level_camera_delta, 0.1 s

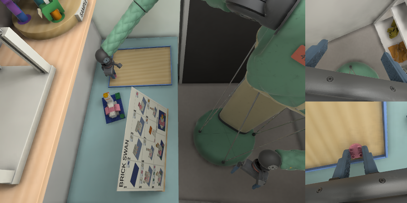R -377 997 658, 0 100 0, -1 0 -100, 24. L 373 1060 -1, -32 86 -39, -78 0 63, 110. Base. Camera 1049, -10 91 41, 99 11 0

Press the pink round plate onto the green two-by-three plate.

R509494452500488500476 L500500500 B500500500
